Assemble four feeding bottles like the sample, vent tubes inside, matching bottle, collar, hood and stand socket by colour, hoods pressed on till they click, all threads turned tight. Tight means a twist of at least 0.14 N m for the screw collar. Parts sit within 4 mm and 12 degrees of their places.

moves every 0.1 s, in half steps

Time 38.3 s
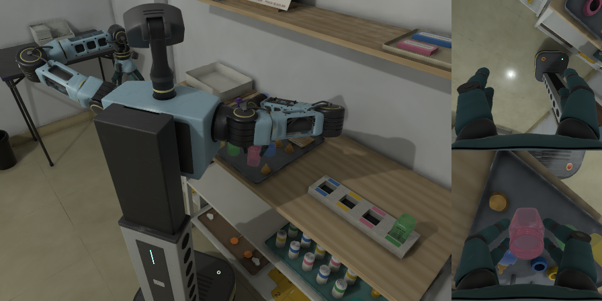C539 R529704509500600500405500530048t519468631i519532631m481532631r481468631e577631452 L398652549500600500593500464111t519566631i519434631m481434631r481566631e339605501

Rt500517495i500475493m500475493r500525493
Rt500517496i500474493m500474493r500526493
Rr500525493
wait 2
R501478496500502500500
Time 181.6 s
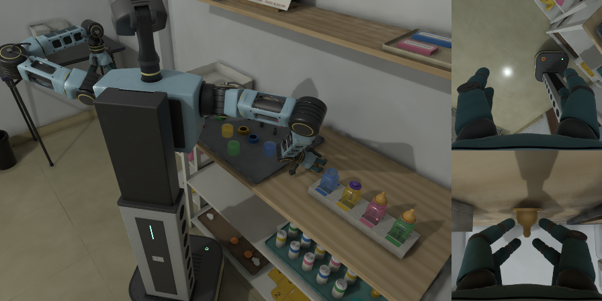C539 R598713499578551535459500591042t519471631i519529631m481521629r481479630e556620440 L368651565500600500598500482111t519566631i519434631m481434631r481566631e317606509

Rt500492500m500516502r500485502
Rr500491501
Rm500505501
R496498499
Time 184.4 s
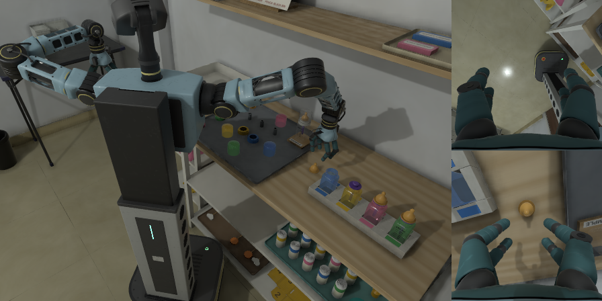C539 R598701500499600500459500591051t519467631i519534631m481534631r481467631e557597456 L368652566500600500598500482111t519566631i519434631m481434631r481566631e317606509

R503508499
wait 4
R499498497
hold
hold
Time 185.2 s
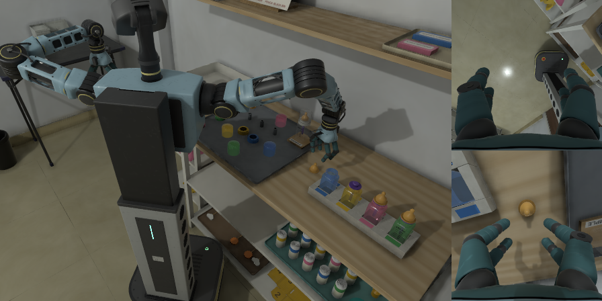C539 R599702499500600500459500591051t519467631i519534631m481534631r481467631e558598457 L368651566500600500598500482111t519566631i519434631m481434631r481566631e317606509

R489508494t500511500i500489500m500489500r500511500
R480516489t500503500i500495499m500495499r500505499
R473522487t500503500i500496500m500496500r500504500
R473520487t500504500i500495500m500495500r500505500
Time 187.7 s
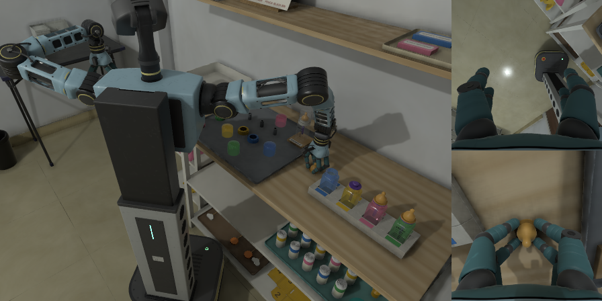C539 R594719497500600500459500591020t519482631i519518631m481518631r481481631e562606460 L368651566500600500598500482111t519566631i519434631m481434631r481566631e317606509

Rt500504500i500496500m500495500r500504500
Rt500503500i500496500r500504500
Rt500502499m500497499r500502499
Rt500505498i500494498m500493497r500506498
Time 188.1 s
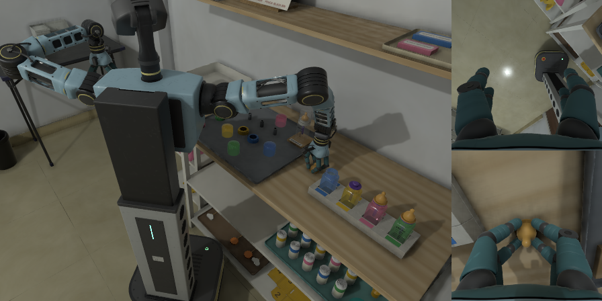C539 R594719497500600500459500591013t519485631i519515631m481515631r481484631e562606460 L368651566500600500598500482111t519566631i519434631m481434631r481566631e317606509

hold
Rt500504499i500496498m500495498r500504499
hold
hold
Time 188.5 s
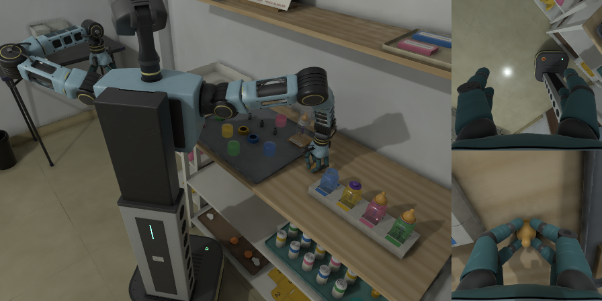C539 R594719497500600500459500591008t519488630i519512630m481514631r481486630e562606460 L368651566500600500598500482111t519566631i519434631m481434631r481566631e317606509

R501480496
R505460491
R521436475e480458485
R539424458
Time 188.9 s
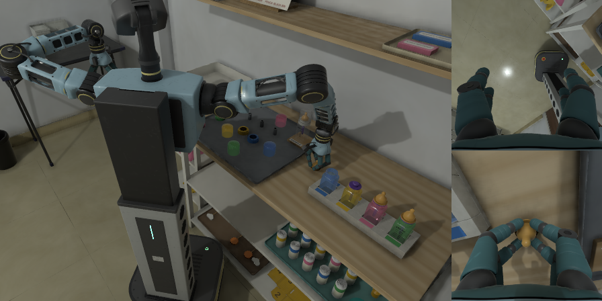C539 R595714496500600500459500591008t519488630i519512630m481514631r481486630e560602458 L368652566500600500598500482111t519566631i519434631m481434631r481566631e317606509

R556420438
R565422424i500497499m500494498r500503499
R564428412t500503499i500496499r500504499
R560432406i500495498m500493497r500505498
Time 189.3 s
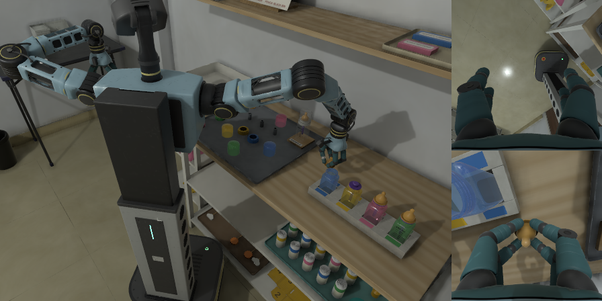C539 R605701485500600500459500591007t519488630i519512630m481513630r481486630e556597452 L368651565500600500598500482111t519566631i519434631m481434631r481566631e317606509

R550434398
R538436395
R523436390m500494498
R514438387e466478464
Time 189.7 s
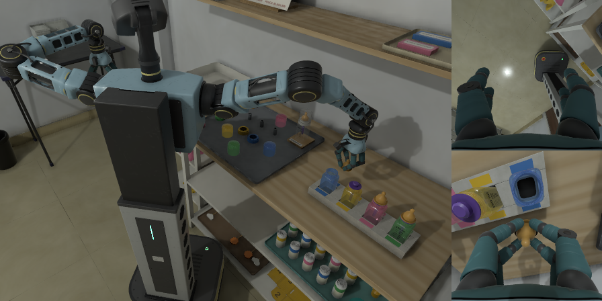C539 R613690467500600500459500591006t519488630i519511629m481513630r481487630e551595445 L368651565500600500598500482111t519566631i519434631m481434631r481566631e317606509

R503442387
R497450394
R492466413
R493484437
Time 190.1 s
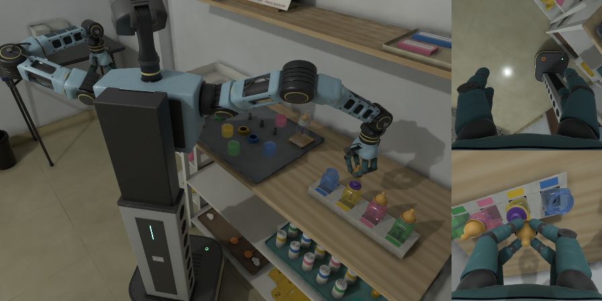C539 R613681449500600500459500591006t519489630i519511629m481513630r481487630e545592438 L368651565500600500598500482111t519566631i519434631m481434631r481566631e317606509

R495496465
hold
hold
R500498500i500497499
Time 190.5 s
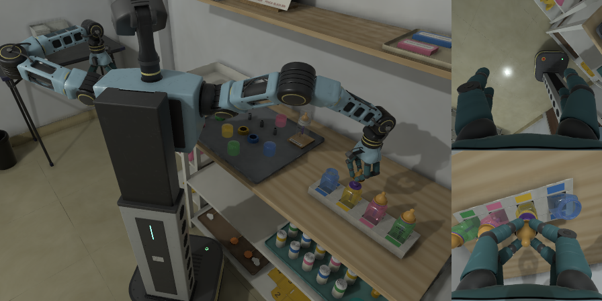C539 R612681444500600500459500591006t519489630i519511629m481513630r481487630e544592437 L368651565500600500598500482111t519566631i519434631m481434631r481566631e317606509

hold
R498500499
R500512500
R499524502
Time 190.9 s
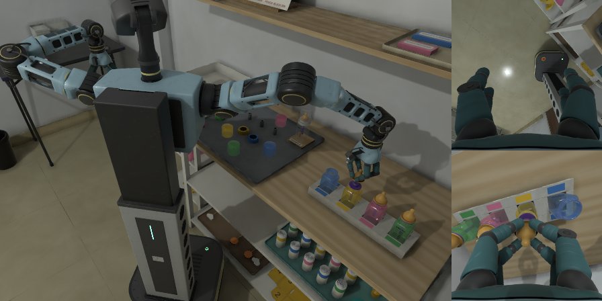C539 R612682444500600500459500591006t519489630i519511629m481513630r481487630e544593437 L368651565500600500598500482111t519566631i519434631m481434631r481566631e317606509

R499536502
R500540500
R498536499r500503499
R498528499e510508508
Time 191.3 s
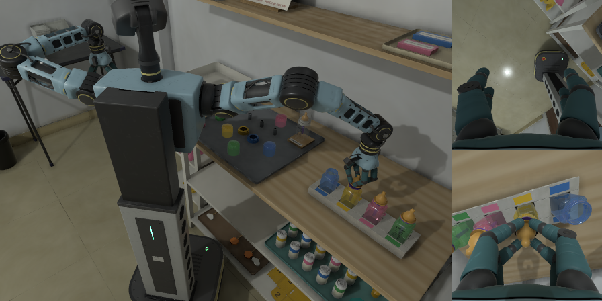C539 R612688444500600500459500591006t519489630i519511629m481512630r481487630e546596437 L368651565500600500598500482111t519566631i519434631m481434631r481566631e317606509

R498516499
hold
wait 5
R499502502
hold
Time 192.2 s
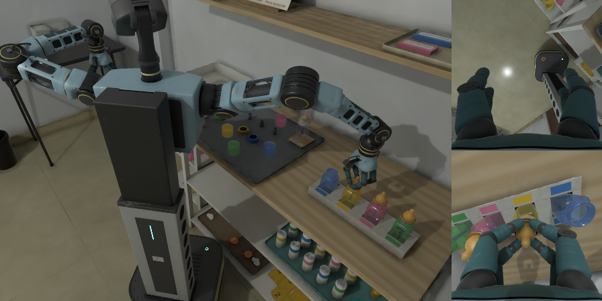C539 R612690444500600500459500591005t519489630i519511629m481512630r481487630e547596438 L368651565500600500598500482111t519566631i519434631m481434631r481566631e317606509

hold
hold
Rt499501499i500498499m500496498
Rt499496500i500504500m500502499r500498500
Rt500490501i500510501m500508500r500492501
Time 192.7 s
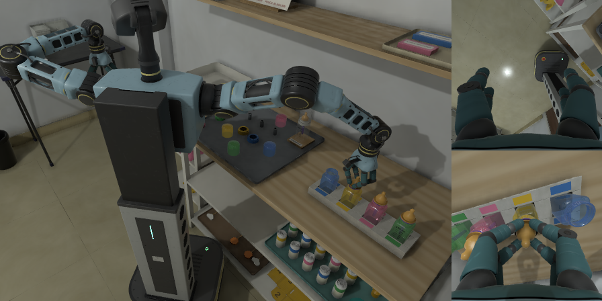C539 R612690445500600500459500591008t518488630i519512629m481513630r481487629e547596438 L368651565500600500598500482111t519566631i519434631m481434631r481566631e317606509

Rt500489502i500512502m500510501r500490502
Rt500489502r500490502
Rt500492501i500505501r500492501
Rt500493501r500494501
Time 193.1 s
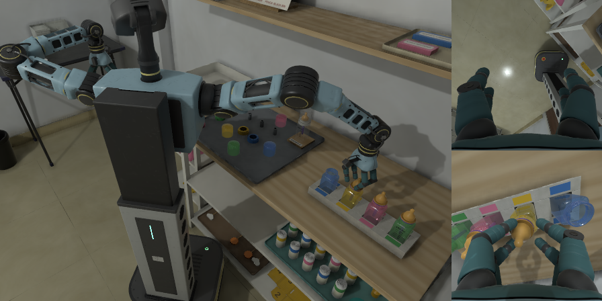C539 R612689445500600500459500591028t519477631i519522631m481522631r481477631e547596438 L368652565500600500598500482111t519566631i519434631m481434631r481566631e317606509

hold
hold
Rt500499500i500499500m500499500r500499500
Rt500506499i500494499m500494499r500506499
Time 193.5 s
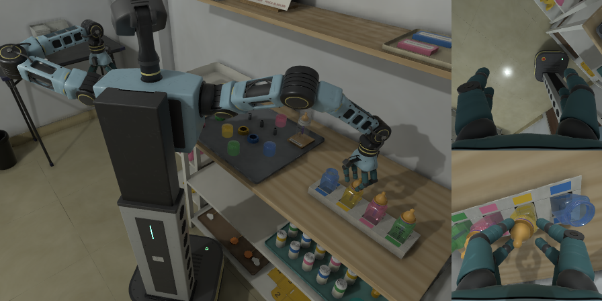C539 R612690445500600500459500591032t519474632i519522631m481522631r481477631e547596438 L368652565500600500598500482111t519566631i519434631m481434631r481566631e317606509

Rt500508498i500491498m500492498r500508498
hold
Rt500499501i500504501m500504501r500496502
Rt500497501r500493502
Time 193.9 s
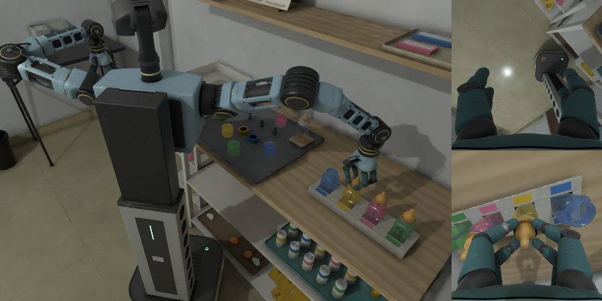C539 R612690445500600500459500591022t519479631i519517630m481518630r481482630e547596438 L368651565500600500598500482111t519566631i519434631m481434631r481566631e317606509

Rr500492503
Rr500493502
Ri500502500m500502500r500494502
Rr500494502
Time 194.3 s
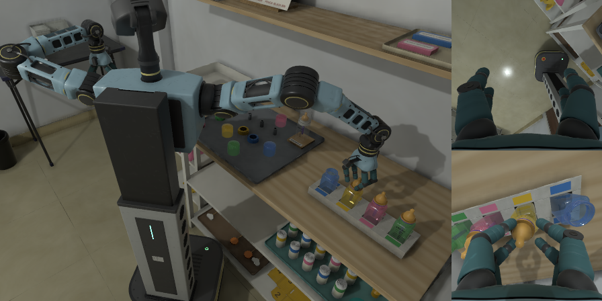C539 R612689445500600500459500591029t519477631i519522631m481522631r481478631e547596438 L368652565500600500598500482111t519566631i519434631m481434631r481566631e317606509

R499502497
hold
Rr500496501
Rr500502499
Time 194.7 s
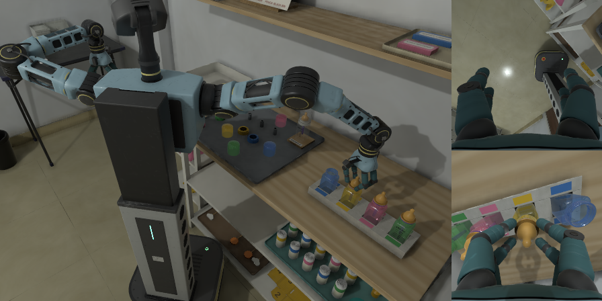C539 R612690444500600500459500591029t519477631i519523631m481523631r481473632e547596438 L368651565500600500598500482111t519566631i519434631m481434631r481566631e317606509

Rr500503499
Rr500504499
R498480499
R497458501t500496500i500504500m500504500r500498499
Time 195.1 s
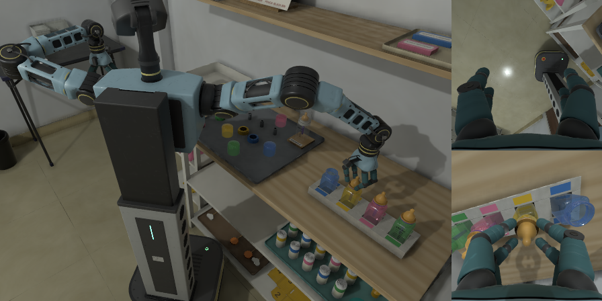C539 R612688444500600500459500591030t519477631i519523631m481523631r481477631e547596438 L368651565500600500598500482111t519566631i519434631m481434631r481566631e317606509

R494428506500494500500t500487500i500513500m500513500r500487499
R484406516500488500500i500513500m500513500r500487500
R464414541500480500500
R439440571500474500500e454444504
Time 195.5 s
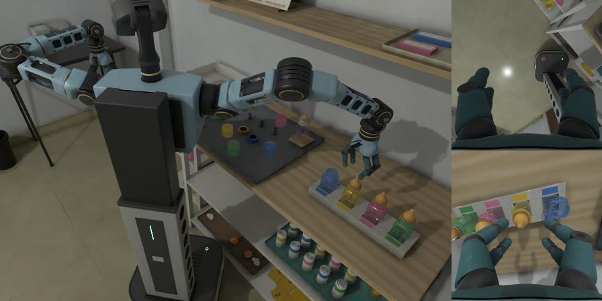C539 R609674449500600500453500588054t519465631i519535631m481535631r481465631e541589437 L368651565500600500598500482111t519566631i519434631m481434631r481566631e317606509

R424476593500470500500
R414502602501468503500e467480485
R412518604501466503500e477516461
R412524604502466501500e488528460
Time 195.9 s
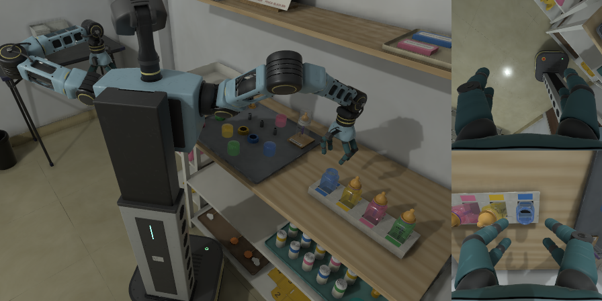C539 R595674466500600499437501577055t519464631i519536631m481536631r481464631e535584435 L368652566500600500598500482111t519566631i519434631m481434631r481566631e317606509

R414526602502466501500
R412526604502468501500
R410526603501468503500
R408526603501466503500e523512512
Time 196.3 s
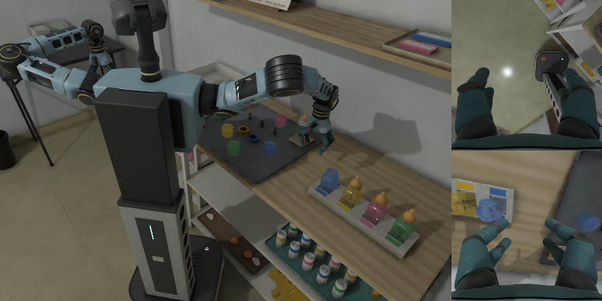C539 R580679484501600499423501564055t519464631i519536631m481536631r481464631e535586434 L368651565500600500598500482111t519566631i519434631m481434631r481566631e317606509

R407526600501466503500e534522513
R407526600502466501500
R407526598502466501500
R405528597502468501500
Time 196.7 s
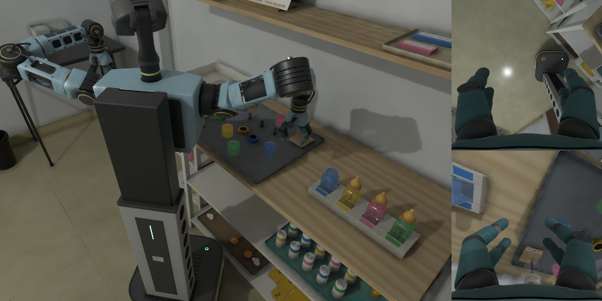C539 R564683501501600499412501547055t519464631i519536631m481536631r481464631e542589438 L368651565500600500598500482111t519566631i519434631m481434631r481566631e317606509

R403528599502468501500
R401528596503468503500
R400528594503466503500
R399526591503466503500
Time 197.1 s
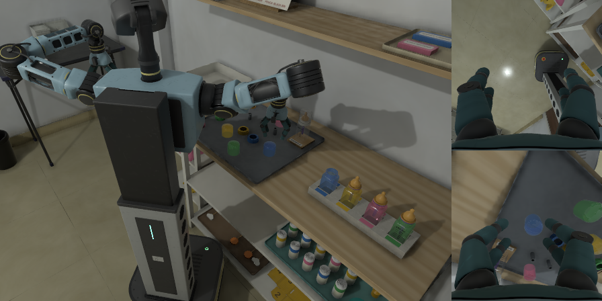C539 R548688517501600499404501529055t519464631i519536631m481536631r481464631e553595449 L368652566500600500598500482111t519566631i519434631m481434631r481566631e317606509

R399526591502466501500
R397526591502468501500
R397526591502468501500
R398526589503468503500
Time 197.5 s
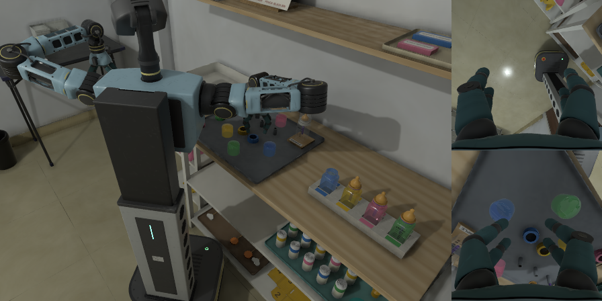C539 R531692533501600499400501509055t519464631i519536631m481536631r481464631e565618466 L368652566500600500598500482111t519566631i519434631m481434631r481566631e317606509

R396526586503468503500e486722615
R395526584502468501500e455690624
R391524584503468499500e436646631
R387524583503466499500e431600629
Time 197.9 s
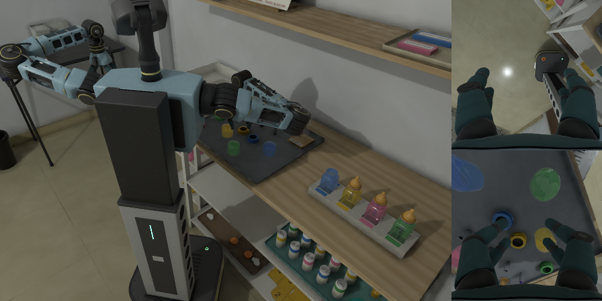C539 R513697548500600499400500491056t519464631i519536631m481536631r481464631e561652486 L368651566500600500598500482111t519566631i519434631m481434631r481566631e317606509

R387524581502466501500e430560624
R390524580502466501500e428536618
R391526578502466501500e428516611
R391526578502466501500e424506606
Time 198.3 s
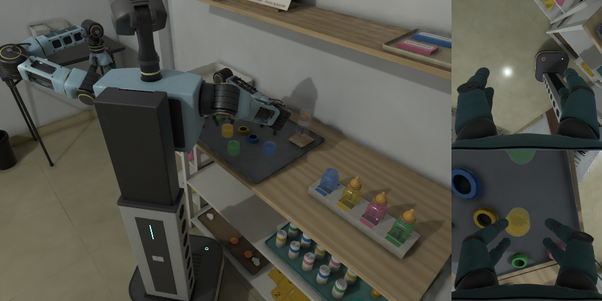C539 R494701562500600499404500472056t519464631i519536631m481536631r481464631e548661507 L368652566500600500598500482111t519566631i519434631m481434631r481566631e317606509

R391526576502466501500
R391526576502466501500
R394528575502466501500
R399530570504466501500
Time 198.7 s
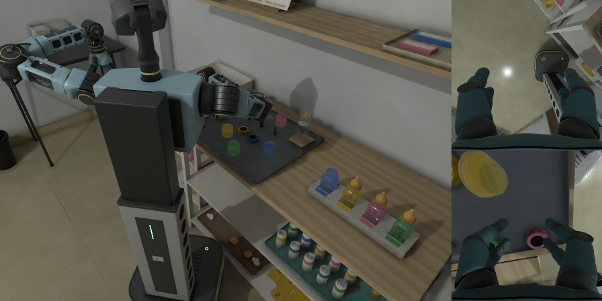C539 R476706576501600498412500453056t519464631i519536631m481536631r481464631e533662523 L368652566500600500598500482111t519566631i519434631m481434631r481566631e317606509

R418532558504466501500
R443532540504468501500
R470524522504476501500
R489514509
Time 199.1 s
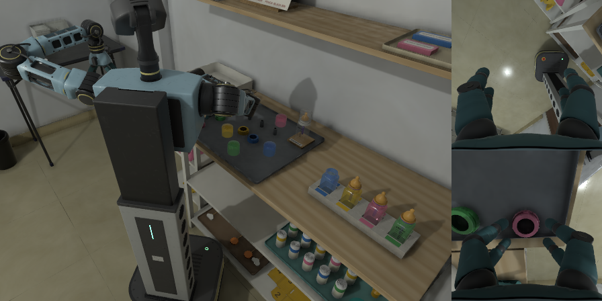C539 R466711583501600499421500439056t519464631i519536631m481536631r481464631e521661530 L367652566500600500598500482111t519566631i519434631m481434631r481566631e317606509

hold
hold
hold
hold
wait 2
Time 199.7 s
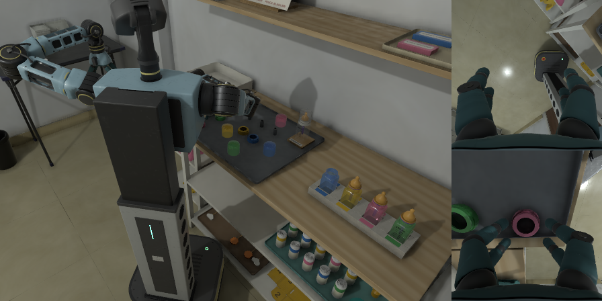C539 R466711583500600500421500438056t519464631i519536631m481536631r481464631e521661530 L368652566500600500598500482111t519566631i519434631m481434631r481566631e317606509

R505498497
hold
hold
hold
R503512497
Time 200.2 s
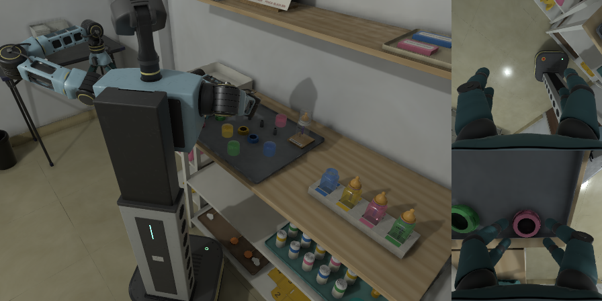C539 R466711583500600500421500438056t519464631i519536631m481536631r481464631e521661530 L368652566500600500598500482111t519566631i519434631m481434631r481566631e317606509

R503526497
R503538497
R503540497
R501530496
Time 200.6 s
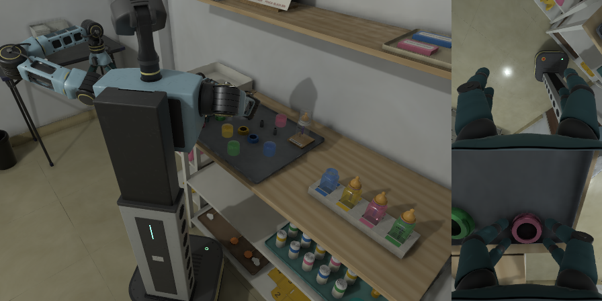C539 R466716583500600500421500438056t519464631i519536631m481536631r481464631e521663529 L368652566500600500598500482111t519566631i519434631m481434631r481566631e317606509

R501518496
R501506498
hold
hold
Rt500505500i500495500m500495500r500505500
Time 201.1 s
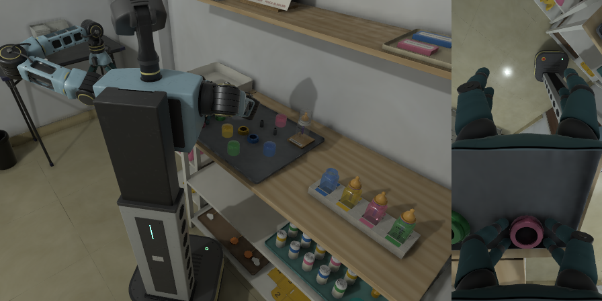C539 R466719583500600500421500438056t519464631i519536631m481536631r481464631e521664529 L368652566500600500598500482111t519566631i519434631m481434631r481566631e317606509

hold
Rt500505500i500495500m500495500r500505500
Rt500505500i500495500m500495500r500505500
Rt500505500i500495500m500495500r500505500
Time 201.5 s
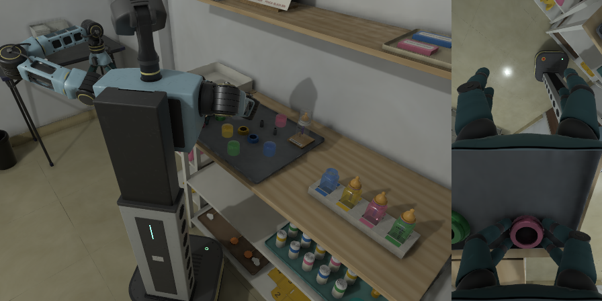C539 R466719583500600500421500438045t519470631i519531631m481531631r481469631e521664529 L368652566500600500598500482111t519566631i519434631m481434631r481566631e317606509

Rt500505500i500495500m500495500r500505500
Rt500502499i500496499r500504499
Rt500508498i500487497m500487497r500513497
Rt500513496i500478494m500479494r500522494
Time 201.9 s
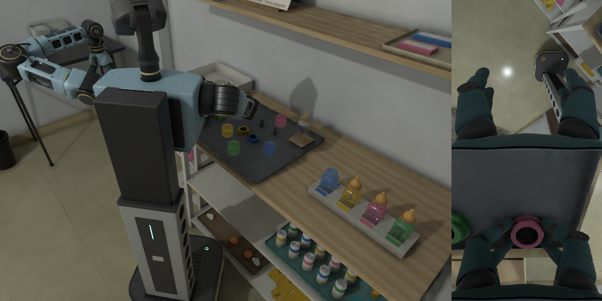C539 R466719583500600500421500438040t519472631i519529631m481529631r481472631e521664529 L368652566500600500598500482111t519566631i519434631m481434631r481566631e317606509

Rt500515495i500476492m500476492r500524492
Rt500515496i500476493m500477493
hold
Rt499513497
Ri500477493
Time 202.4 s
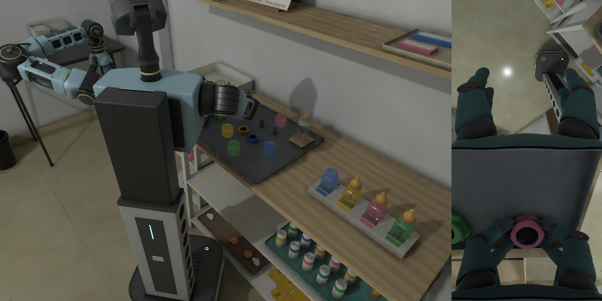C539 R466719583500600500421500438039t519474630i519529631m481528631r481472631e521664529 L368652566500600500598500482111t519566631i519434631m481434631r481566631e317606509

hold
hold
R503478497500504500500
R509456492500508500500
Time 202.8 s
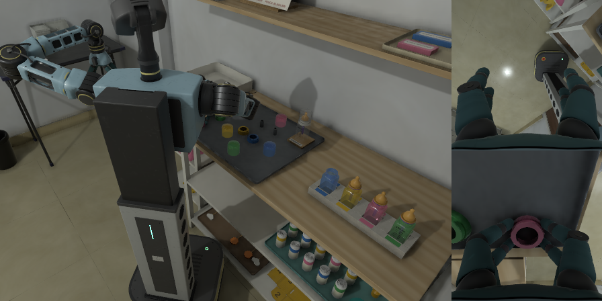C539 R466717583500600500421500439039t519473630i519528631m481528631r481472631e521663529 L368652566500600500598500482111t519566631i519434631m481434631r481566631e317606509

R531434476500512500500
R556426457500516500500
R581434438500520500500
R598448425498522499500
